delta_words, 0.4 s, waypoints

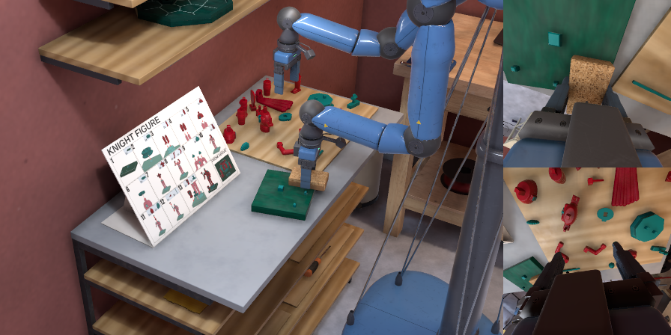R 120 1125 2107, 0 100 0, 51 0 86, 94. L 175 1266 1778, -1 100 0, 27 0 96, 61. Base. Camera 2170, 0 57 82, 100 -1 0

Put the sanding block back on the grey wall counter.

R left 1 L left 39 down 3 away 13 close 10 B499500500
